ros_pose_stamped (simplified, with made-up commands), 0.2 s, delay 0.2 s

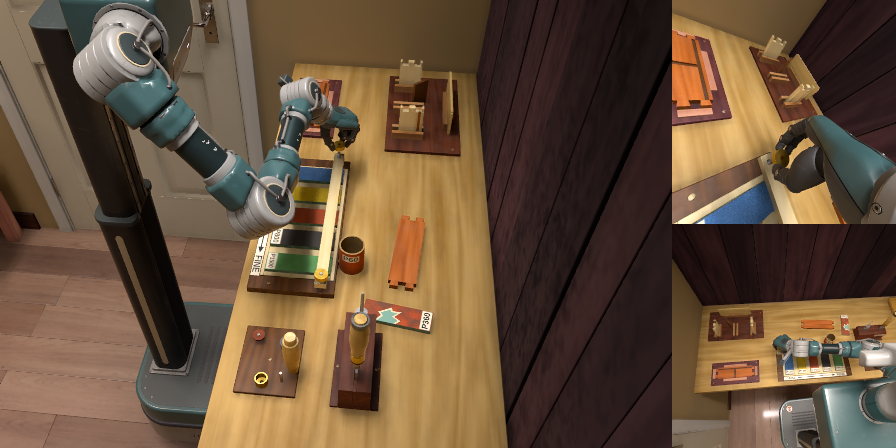R 395 179 90, 1 1 -100, 77 63 2, 19, tips 15 31 123, 24 64 125, 6 66 125, -10 43 56, -22 41 51. Base. Camera 483 -1003 1094, -5 67 -74, 100 8 0
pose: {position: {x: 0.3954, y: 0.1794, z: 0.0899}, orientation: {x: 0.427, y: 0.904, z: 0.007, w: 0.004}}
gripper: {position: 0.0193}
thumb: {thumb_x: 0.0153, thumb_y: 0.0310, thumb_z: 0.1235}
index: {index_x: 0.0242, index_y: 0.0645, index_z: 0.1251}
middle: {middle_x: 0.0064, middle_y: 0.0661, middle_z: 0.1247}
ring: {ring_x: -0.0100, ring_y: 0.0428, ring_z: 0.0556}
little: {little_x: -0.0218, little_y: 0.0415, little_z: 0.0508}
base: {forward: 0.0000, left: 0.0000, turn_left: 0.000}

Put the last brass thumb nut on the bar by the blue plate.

pose: {position: {x: 0.3953, y: 0.1798, z: 0.0872}, orientation: {x: 0.429, y: 0.903, z: 0.007, w: 0.004}}
gripper: {position: 0.0041}
thumb: {thumb_x: 0.0173, thumb_y: 0.0510, thumb_z: 0.1164}
index: {index_x: 0.0222, index_y: 0.0545, index_z: 0.1221}
middle: {middle_x: 0.0054, middle_y: 0.0551, middle_z: 0.1207}
ring: {ring_x: -0.0101, ring_y: 0.0430, ring_z: 0.0553}
little: {little_x: -0.0214, little_y: 0.0415, little_z: 0.0509}
base: {forward: 0.0001, left: 0.0002, turn_left: 0.000}
